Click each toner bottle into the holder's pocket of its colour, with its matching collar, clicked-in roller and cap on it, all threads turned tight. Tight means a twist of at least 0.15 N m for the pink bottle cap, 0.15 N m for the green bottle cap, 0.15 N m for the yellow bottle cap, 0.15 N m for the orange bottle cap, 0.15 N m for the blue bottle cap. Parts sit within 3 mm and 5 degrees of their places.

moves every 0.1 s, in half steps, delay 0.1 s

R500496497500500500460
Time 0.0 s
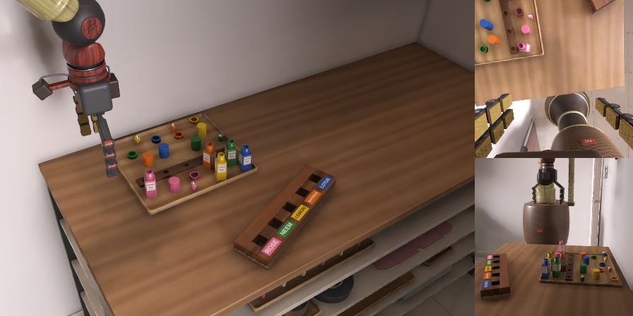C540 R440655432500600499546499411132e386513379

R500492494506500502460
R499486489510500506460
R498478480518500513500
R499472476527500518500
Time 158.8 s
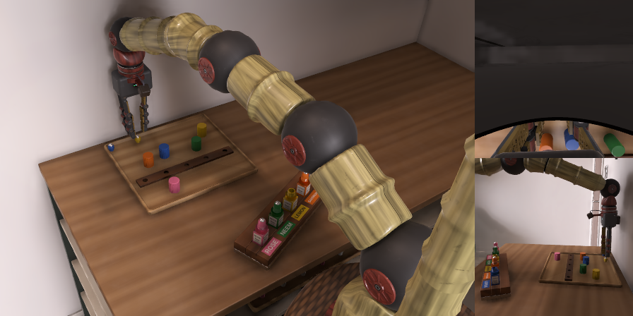C540 R438703519499600502582500557028e503606438

hold
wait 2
R501496498
hold
hold
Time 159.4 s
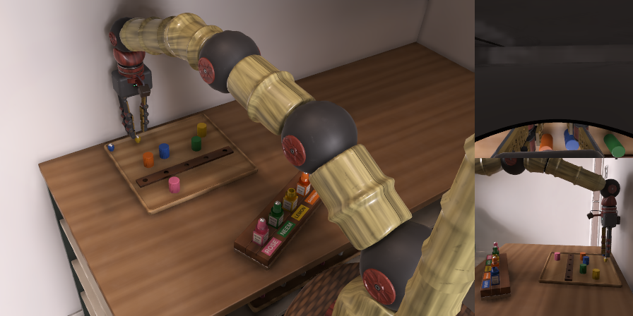C540 R438703519499600502582500557028e503606438

R503496497
R502498494
R503500490
R502510488498500499500
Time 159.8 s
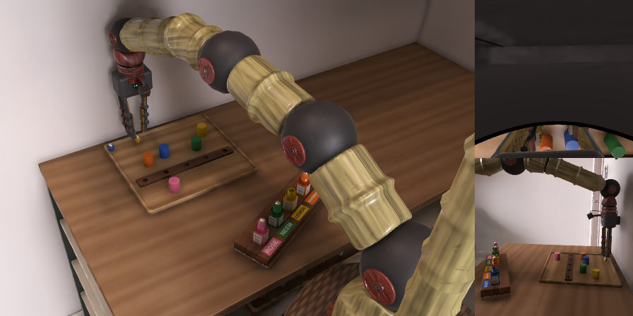C540 R438704519499600502582500557028e503606438

R502524491
R501528496
R503516497
R503502497
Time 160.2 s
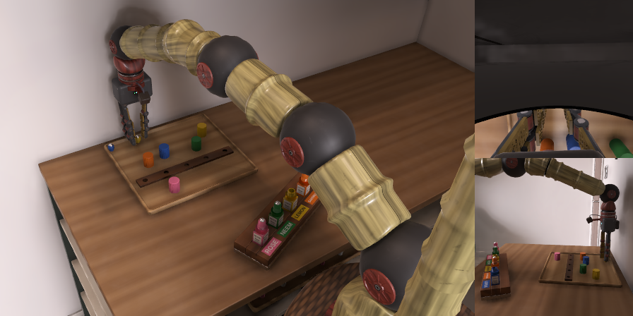C540 R438709518500600501582500557028e502608439

hold
hold
R503496497500500500481
hold
hold
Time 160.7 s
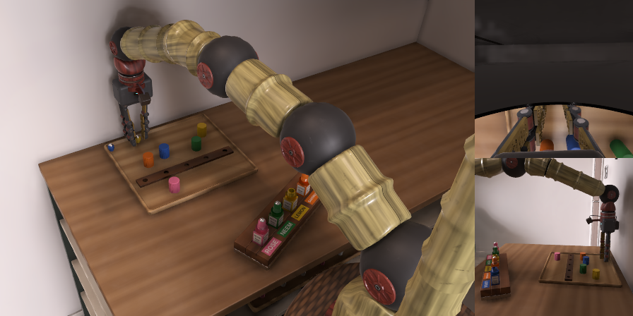C540 R438709518500600501582500557028e502608439

hold
hold
hold
hold
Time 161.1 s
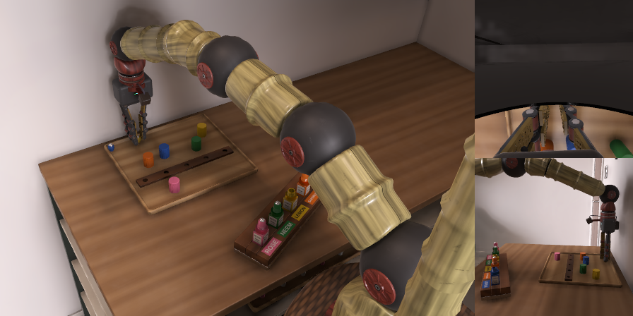C540 R438709518500600501582500557015e502608439

hold
hold
hold
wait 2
R504466495
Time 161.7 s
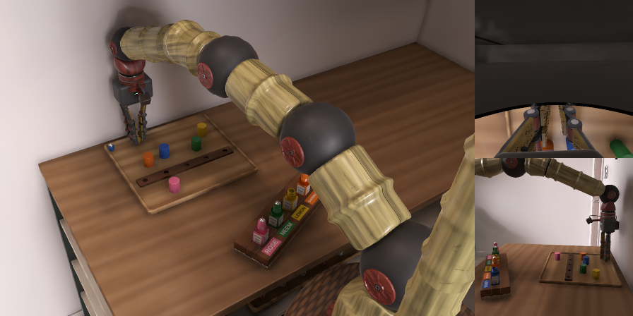C540 R438709518500600501582500557014e502608439

R511436491
R532424477
R560440459
R581458448
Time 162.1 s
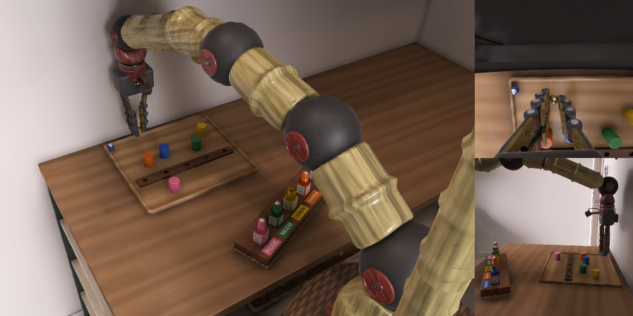C540 R441699516499600501582500557014e505598436

R593470440
R601478433
R602478432
R604476433
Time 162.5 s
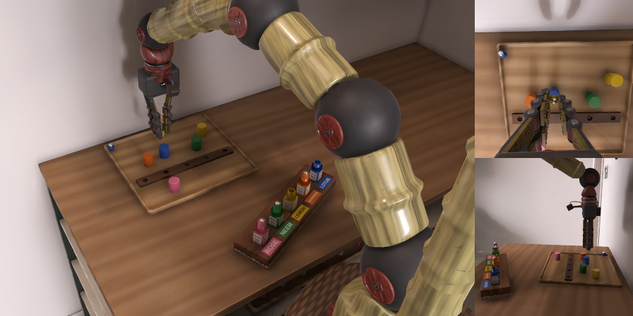C540 R462692502499600502582500557014e520572424

R605476432
R605478432
R605478432
R604478433497502497500
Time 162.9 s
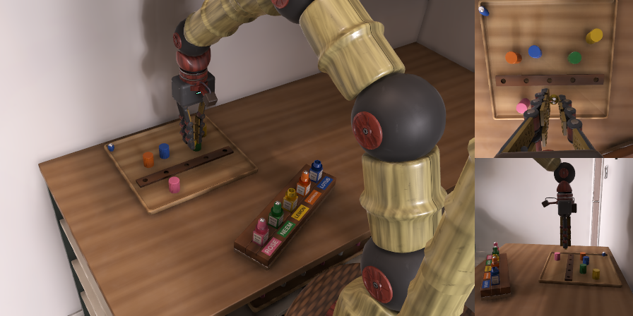C540 R482689490499600502582500557014e531560415

R604476433
R604476433
R604478433
R605478434
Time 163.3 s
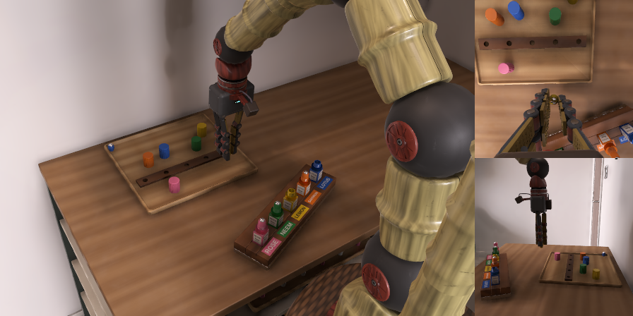C540 R507684473499600501583501556014e547547398

R605478434
R601478436
R594480438
R578496448
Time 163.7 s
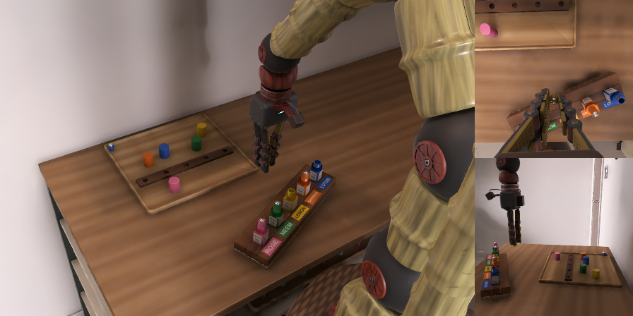C540 R529680460498600501583501556014e559540384

R559516464
R534528482
R514528493
R504518498
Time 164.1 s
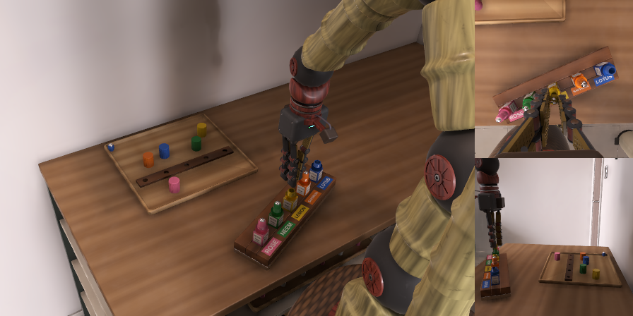C540 R539683453499600500583501556014e561540381

R501504498
hold
R501494498500500500500
R501496498
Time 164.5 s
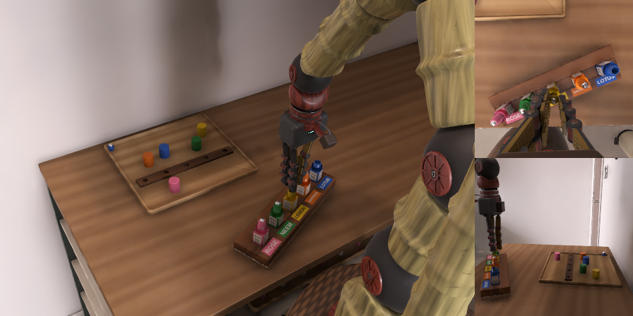C540 R539686453500600500583500556014e560541383

hold
hold
R500498497
R500502494
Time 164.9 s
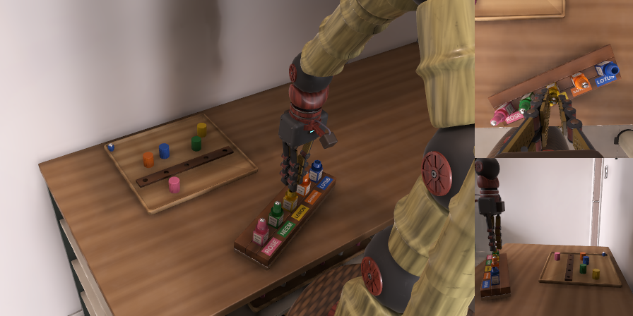C540 R539685453500600500583500556014e560541383

R501506493
R501510496
R501508498
R501508498
